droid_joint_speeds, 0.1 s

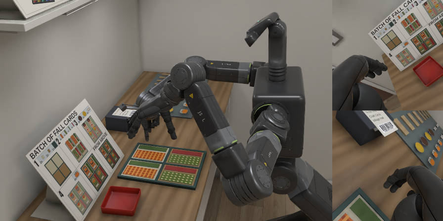R joints 97 2 -100 69 75 -107 140, 541 -29 872, -2 6 -100, 26 -96 -6, 62, tips 15 9 125, 24 85 125, 7 86 125, -10 40 66, -21 39 59. L joints 120 84 -63 110 94 -104 26, 361 422 1168, 0 0 -100, -100 0 0, 96, tips 15 12 123, 21 -106 124, 4 -106 125, -13 -107 122, -28 -104 102. Torso joints 234. Base. Camera 69 1291 1725, 25 -85 -47, -96 -26 -3

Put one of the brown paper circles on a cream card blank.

[0.13, 0.45, -0.09, 0.31, -0.31, 0.36, -0.84, 0.35, 0.000, 0.000, 0.000, 0.000, 0.000, 0.000, 0.000, 0.000, 0.000, 0.000, 0.000, 0.000, 0.000, 0.000, 0.000, 0.00, 0.00, 0.00, 0.00, 0.00, 0.00, -0.01, 0.00, 0.000, 0.000, 0.000, 0.000, 0.000, 0.000, 0.000, 0.000, 0.000, 0.000, 0.000, 0.000, 0.000, 0.000, 0.000, 0.000, 0.000, 0.000, 0.00]
